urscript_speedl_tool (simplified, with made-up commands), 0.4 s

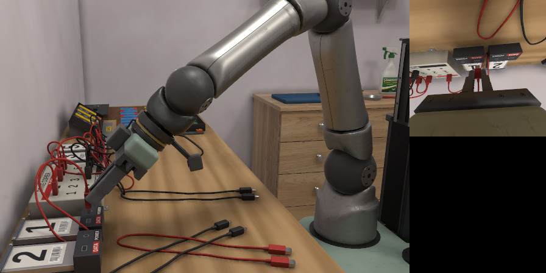R -174 259 633, -67 73 -14, 20 0 -98, 15. Camera 335, 0 25 97, 100 0 0

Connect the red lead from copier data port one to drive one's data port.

speedl(in_tool([0.007, 0.001, 0.015, -0.01, -0.05, 0.01]), a=5)
rq_move(255)
